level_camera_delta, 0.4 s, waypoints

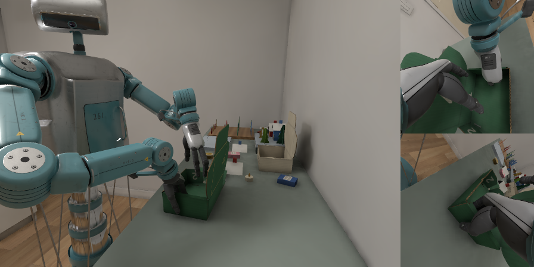R -65 389 628, 19 96 -22, 26 17 95, 7, tips 16 38 123, 21 60 124, 4 60 124. L -22 267 693, -1 98 20, -45 -18 87, 90, tips 15 1 126, 21 -97 127, 4 -111 123. Base. Camera 412, 0 23 97, 100 -1 0

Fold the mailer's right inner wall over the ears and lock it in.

R500501500500500500493t502510497i500492497m500498499 L503512469512532501496t500498498i500501498m500508503 B500500500
